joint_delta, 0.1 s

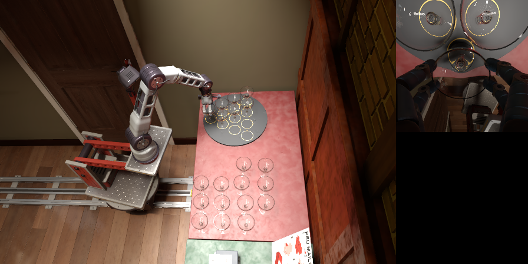R joints -49 23 114 0 44 127, 627 370 129, -1 -1 -100, 21 -98 0, 73, tips 19 -46 146, 18 43 147, -18 43 147, -18 -46 147. Torso joints 312. Base. Camera 1168 -876 1852, -27 50 -82, 95 28 -13

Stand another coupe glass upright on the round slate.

R503508498502497496485t500507500i500484498m500484498r500519498 B500500500
